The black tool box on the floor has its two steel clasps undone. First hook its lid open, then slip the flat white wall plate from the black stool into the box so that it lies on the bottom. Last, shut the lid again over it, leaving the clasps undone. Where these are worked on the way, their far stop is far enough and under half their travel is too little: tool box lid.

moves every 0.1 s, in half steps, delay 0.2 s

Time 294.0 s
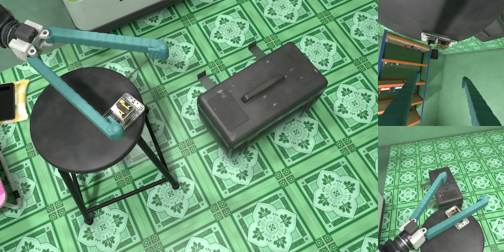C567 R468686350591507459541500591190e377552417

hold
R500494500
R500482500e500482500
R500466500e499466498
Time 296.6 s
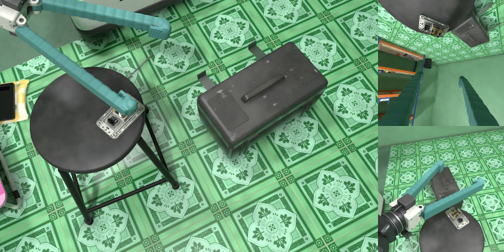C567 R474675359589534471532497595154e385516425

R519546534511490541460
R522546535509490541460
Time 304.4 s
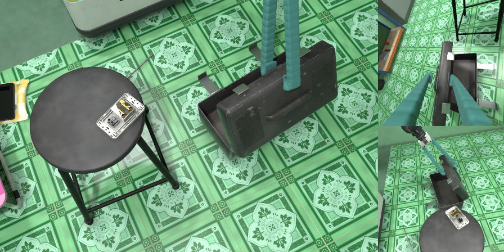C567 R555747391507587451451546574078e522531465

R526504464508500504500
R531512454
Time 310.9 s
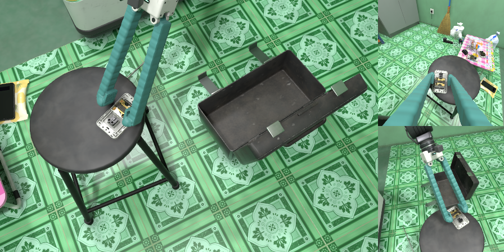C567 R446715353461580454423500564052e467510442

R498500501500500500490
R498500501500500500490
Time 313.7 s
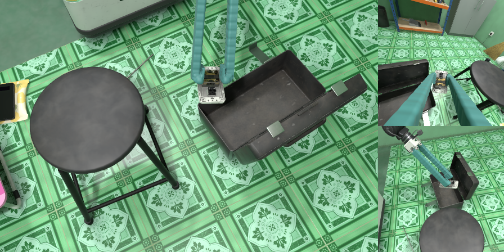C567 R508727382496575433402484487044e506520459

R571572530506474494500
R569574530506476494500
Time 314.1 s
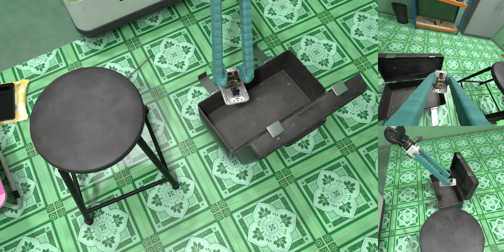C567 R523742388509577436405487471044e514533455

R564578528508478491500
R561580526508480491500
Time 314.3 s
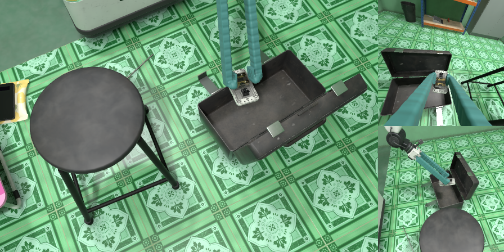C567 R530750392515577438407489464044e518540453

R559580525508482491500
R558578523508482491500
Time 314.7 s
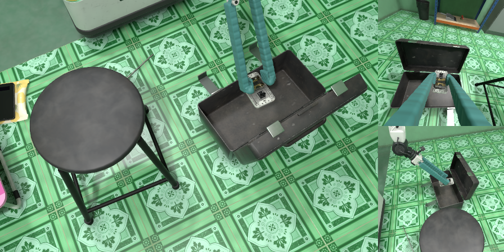C567 R543767398526579445412495452044e524555448

R524540509504490494500
R516524503
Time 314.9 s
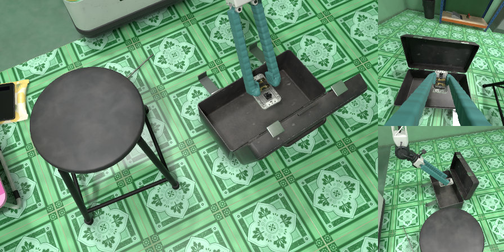C567 R548774400530580448415498448044e525561446

R507512502501498497500
hold
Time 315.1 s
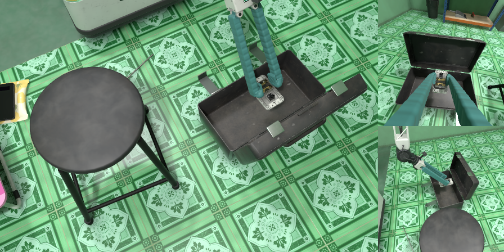C567 R549776400532580449416499446044e525564445

hold
hold
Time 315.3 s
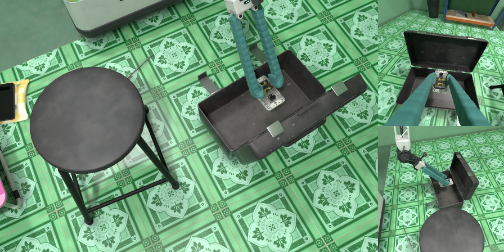C567 R550777400533580449416500446044e525565444

R500532500
R500566500
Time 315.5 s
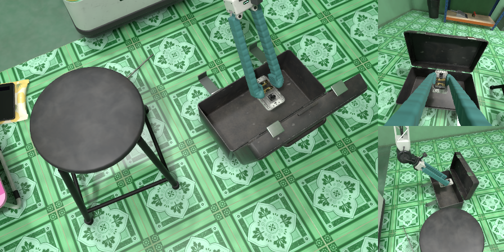C567 R550777400533580449416500446044e525565444

R500590500
R501592502
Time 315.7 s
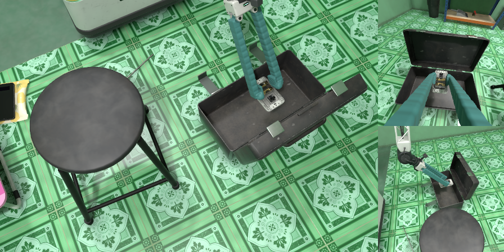C567 R550784400532580449416500446044e526572442

R499596503
R498592501
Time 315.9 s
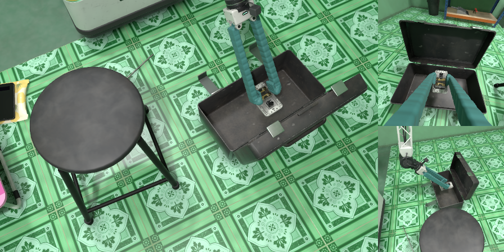C567 R550794400532580449416500446044e529582441

R498580501
R500566500
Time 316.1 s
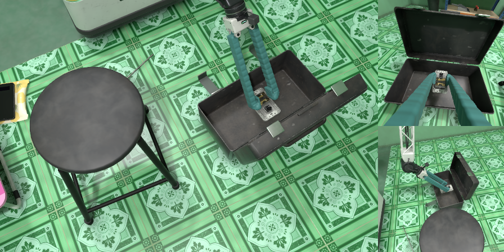C567 R550803400533580449416500446044e530592439

R500550500
R498538501
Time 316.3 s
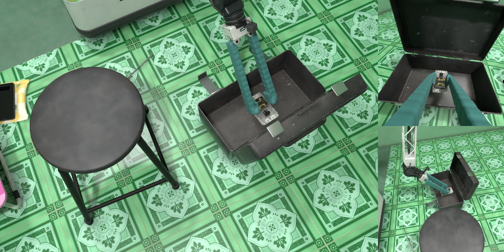C567 R550811400533580449416500446044e531600438

R499528503
R500522500500500500533
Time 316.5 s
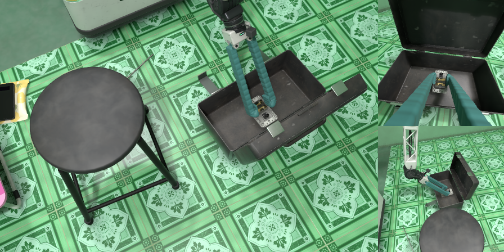C567 R550815400533580449416500446044e531604438

R500514500
hold
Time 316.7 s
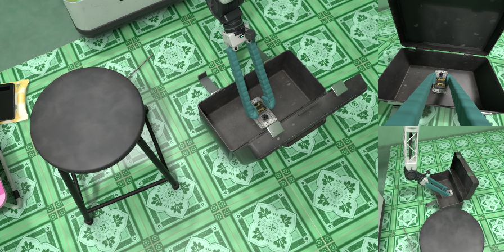C567 R550818400533580449416500446044e532607437

hold
hold
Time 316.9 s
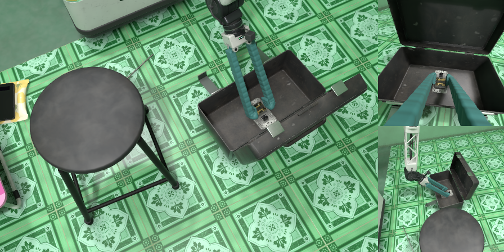C567 R550818400533580449416500446047e532608437

hold
hold
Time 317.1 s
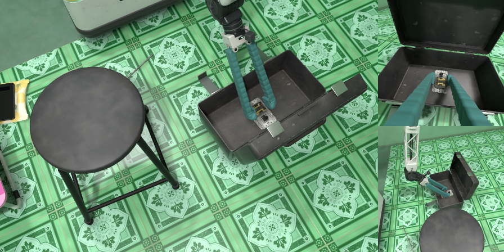C567 R550818400533580449416500446063e532608437

hold
hold
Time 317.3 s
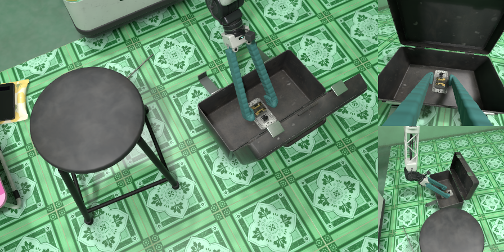C567 R550818400533580449416500446078e532608437

hold
R499470503
R497438505
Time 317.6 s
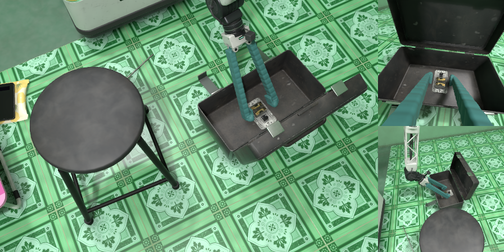C567 R550818400533580449416500446078e532608437

R497410505
R499402503
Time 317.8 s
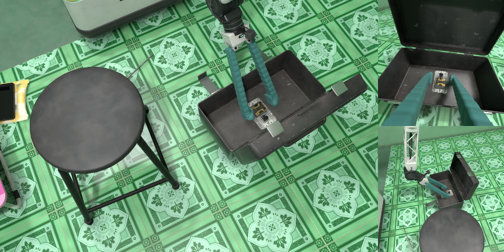C567 R549812401533579449416500446078e531602438

R501392497502506499500
R504394492501512497500
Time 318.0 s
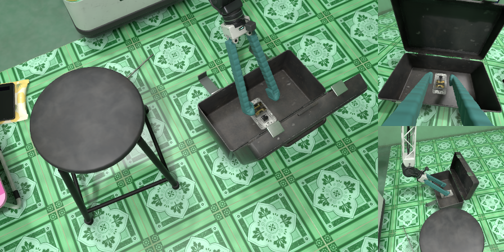C567 R549802401533579449416500446078e530592439

R510394486501518497500
R514398479501524496500
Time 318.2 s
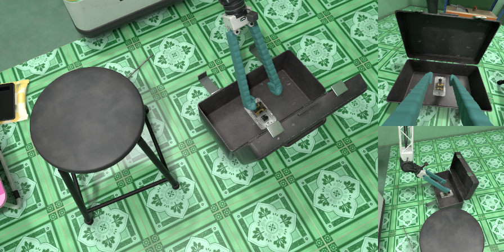C567 R549791401532579448414501449078e529580442

R518402471502530493500
R519410469501534491500
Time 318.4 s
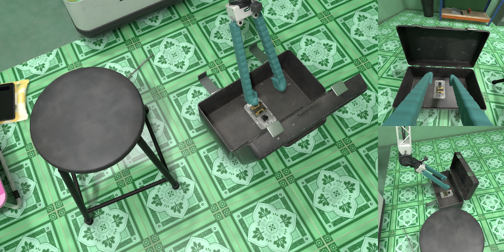C567 R551780399529579446410503456078e529569447

R521416468501536489500
R520424470502536487500
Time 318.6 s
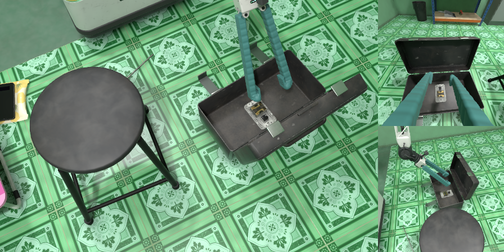C567 R553771395526578444406507467078e529559452

R518432471504534486500
R518438471504534486500
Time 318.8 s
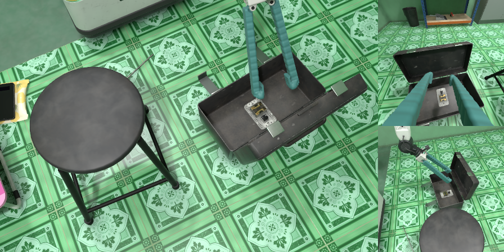C567 R555763392522578441403512479078e529552456

R518444471504534486500
R517450474503532484500
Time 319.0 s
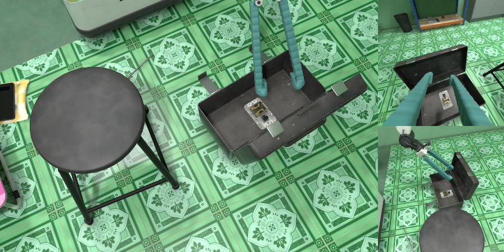C567 R557756389519578440402517491078e528546460

R517454474503532484500
R517460475505532484500
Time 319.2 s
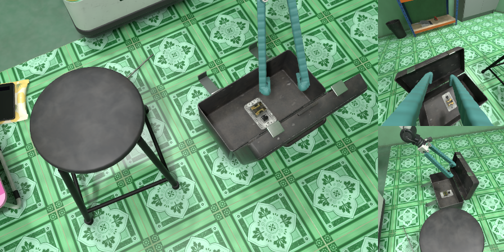C567 R558751386516578439403523503078e527541462

R517462475507532483500
R515468476506530481500
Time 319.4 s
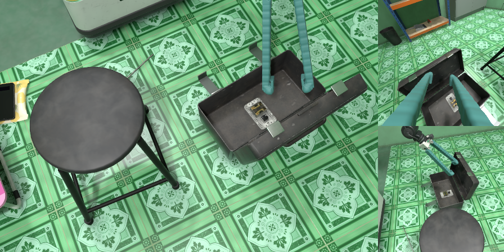C567 R560746384514578439405529515078e526538464

R515472476506530481500
R515474474506530481500
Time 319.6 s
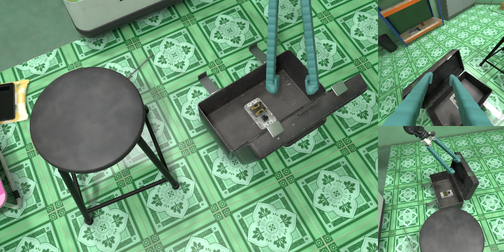C567 R562743381512579440410534526078e525535465

R515478476506530481500
R515484476506530481500
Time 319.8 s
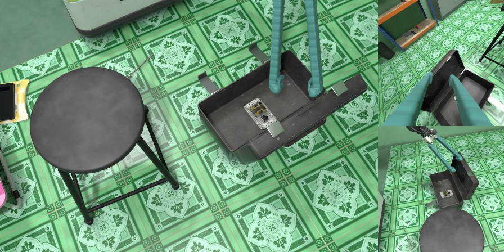C567 R564740379511579440416539537078e524533465

R515486476508530480500
R515488476508528480500
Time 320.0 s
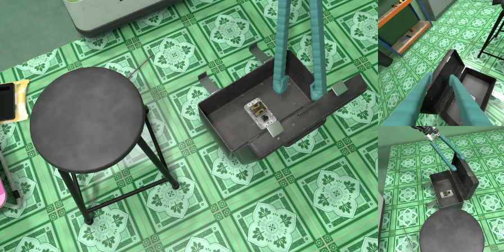C567 R565739376510580441423544547078e523532465

R515490476508528480500
R514494479508528480500
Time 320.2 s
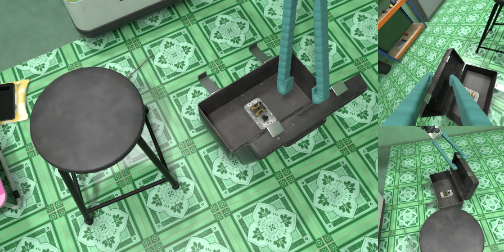C567 R567737374509581443432547556078e522531465

R512496479509524482500
R510500484508520485500
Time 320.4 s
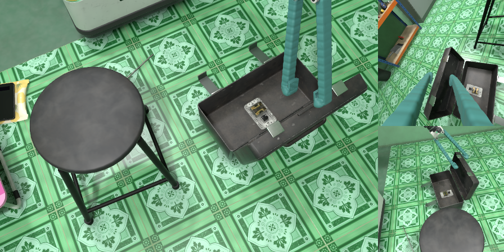C567 R568737371509583444442550564078e521531464

R507500489505514490500
R504500494503508495500
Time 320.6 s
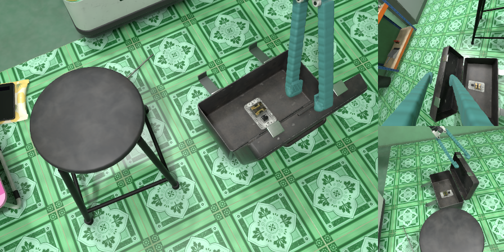C567 R569737370509584446450551570078e520531462

hold
R501500497499500498500
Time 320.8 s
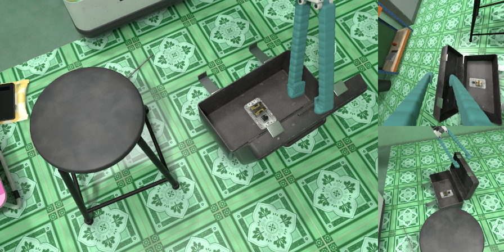C567 R570737369509584447453551572078e520532462

hold
hold
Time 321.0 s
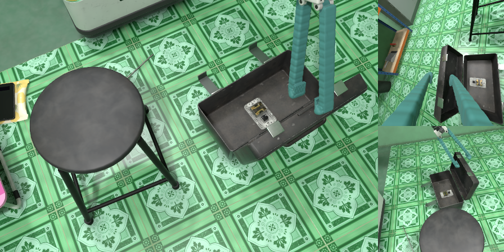C567 R570737369509584447453551572078e519532462

hold
R506522492
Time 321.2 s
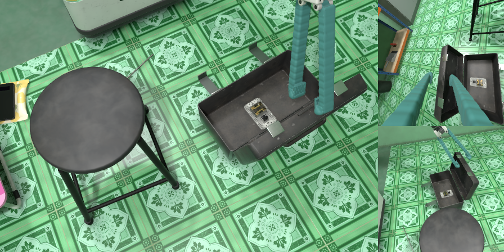C567 R570737369510584447454551572078e519532462

R511544484
R514560479
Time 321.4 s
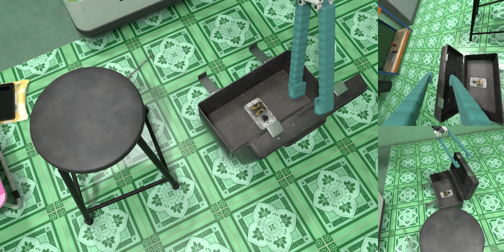C567 R570738368510584447454551572078e520533461

R514554479
R516558478
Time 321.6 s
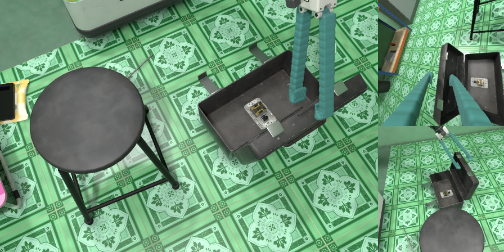C567 R572744366509584447453551572078e522539459

R514556479
R507544489500500500500
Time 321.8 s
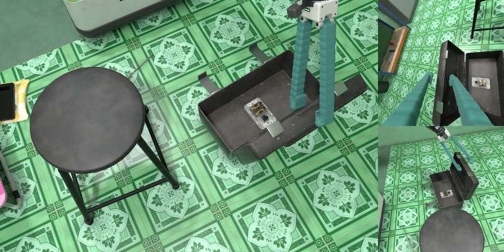C567 R573750364509584447453551573078e524544456

R499528503
R489506518503498501500
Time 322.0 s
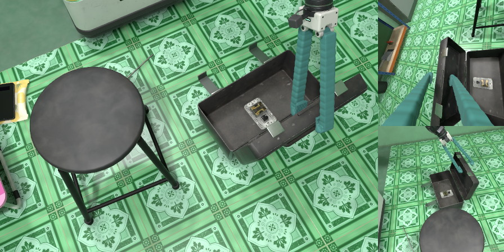C567 R574756362509584447453550573078e526549454

R479488532
R471472545505500503500
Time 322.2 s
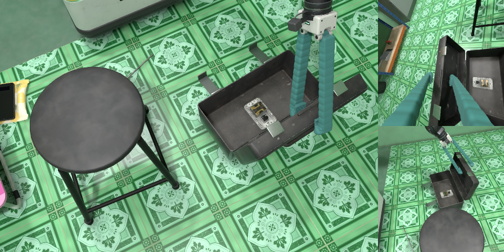C567 R573757364508585448453550573078e526550454

R464474556510500505500
R461476561511500507500
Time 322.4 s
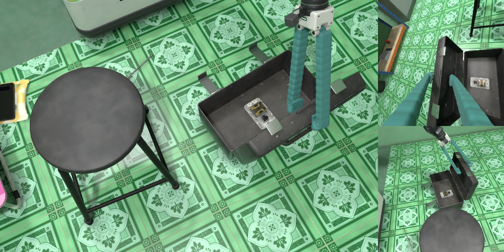C567 R571754368508585449452549573078e525546456

R460478564511500507500
R457482567511502507500
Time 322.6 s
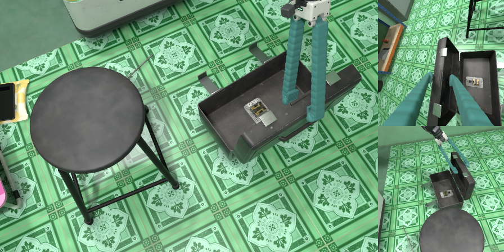C567 R567752374507587452451545575078e523541458

R457486567511502507500
R459492562510500505500
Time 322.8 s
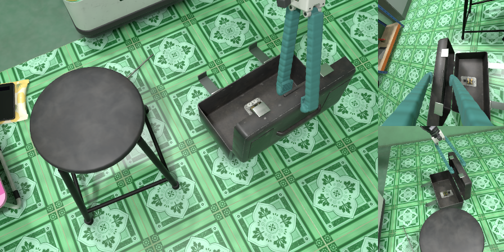C567 R562749381505589454451542576078e522536461

R463494554
R469502542499500498500
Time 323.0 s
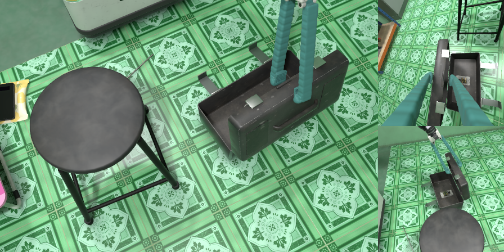C567 R559748388504590457450539577078e521532463

R478508528496500493500
R482512523493498492500
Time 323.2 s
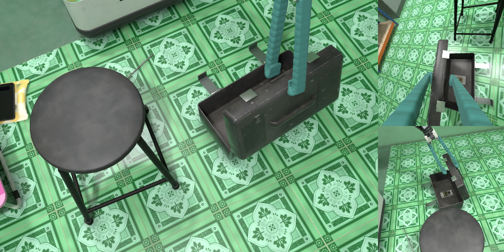C567 R555748392504590457450539577078e521531464

R482514523491498490500
R483516526490498489500
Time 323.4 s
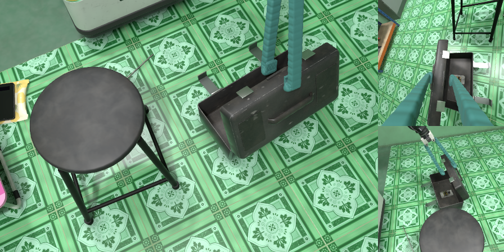C567 R553750395507589455451543576078e521531464

R480520530487498485500
R476528537481496481500
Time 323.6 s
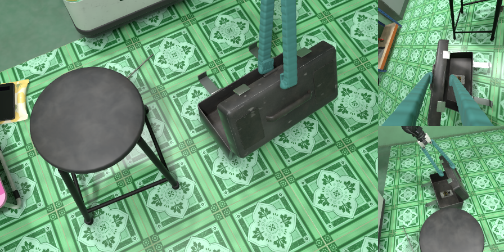C567 R551751397511587451452548574078e522533464

R476534543478496478500
R478536541476496478500
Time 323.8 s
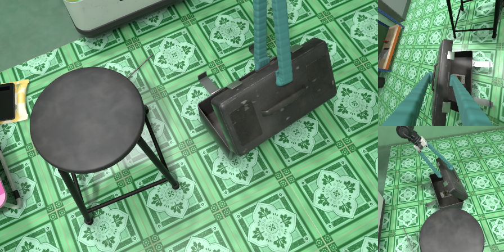C567 R549754401517583446455555570078e525538462

R480534536476496478500
R481536531477496480500
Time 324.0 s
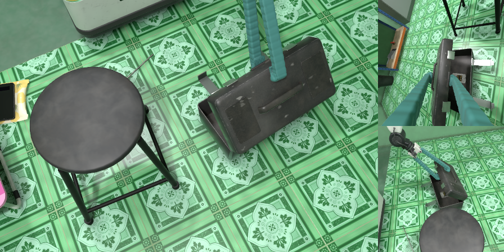C567 R546757405524577441458564565078e530548460

R483534526479496482500
R484532522480496483500
